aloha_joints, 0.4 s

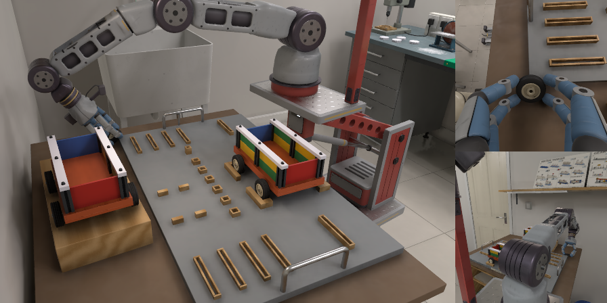R joints 11 74 45 -1 98 -92, 886 -129 27, -58 10 -81, 17 99 0, 38, tips 18 -26 146, 18 28 147, -18 27 147, -18 -27 147. Torso joints 416. Base. Camera 1171 926 546, -49 -73 -48, -83 55 1
[0.201, 1.290, 0.779, -0.022, 1.703, -1.597, 0.30, 0.018, -0.026, 0.146, 0.018, 0.028, 0.147, -0.018, 0.027, 0.147, -0.018, -0.027, 0.147, 0.416, 0.000, 0.000, 0.000]

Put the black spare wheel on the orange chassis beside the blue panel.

[0.201, 1.290, 0.779, -0.022, 1.703, -1.597, 0.12, 0.018, -0.007, 0.139, 0.018, -0.001, 0.137, -0.018, -0.002, 0.136, -0.018, 0.002, 0.136, 0.416, 0.000, 0.000, 0.000]
